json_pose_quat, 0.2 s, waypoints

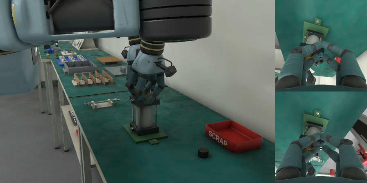R 387 -72 129, -7 22 -97, -96 -27 1, 0, tips 19 -7 127, 19 3 126, -19 10 130, -19 -10 130. L 429 17 129, 6 -22 -97, 96 27 0, 0, tips 19 7 127, 19 -3 126, -19 -10 130, -19 10 130. Base. Camera 120 -714 359, 35 89 -29, 93 -36 -1
{"right": {"position": [0.387, -0.072, 0.129], "rotation": [0.066, -0.791, 0.601, 0.093], "gripper": 0.000, "thumb": [0.019, -0.007, 0.127], "index": [0.019, 0.003, 0.126], "middle": [-0.019, 0.010, 0.130], "ring": [-0.019, -0.010, 0.130]}, "left": {"position": [0.429, 0.017, 0.129], "rotation": [0.091, 0.598, 0.793, -0.070], "gripper": 0.000, "thumb": [0.019, 0.007, 0.127], "index": [0.019, -0.003, 0.126], "middle": [-0.019, -0.010, 0.130], "ring": [-0.019, 0.010, 0.130]}, "base": [0.000, 0.000, 0.000]}

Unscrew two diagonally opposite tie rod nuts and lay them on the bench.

{"right": {"position": [0.385, -0.073, 0.129], "rotation": [0.073, -0.752, 0.649, 0.085], "thumb": [0.019, -0.013, 0.129], "index": [0.019, 0.011, 0.128], "middle": [-0.019, 0.008, 0.128], "ring": [-0.019, -0.008, 0.128]}, "left": {"position": [0.432, 0.017, 0.129], "rotation": [0.086, 0.647, 0.754, -0.076], "gripper": 0.001, "thumb": [0.019, 0.014, 0.130], "index": [0.019, -0.012, 0.129], "middle": [-0.019, -0.009, 0.129], "ring": [-0.019, 0.008, 0.128]}}
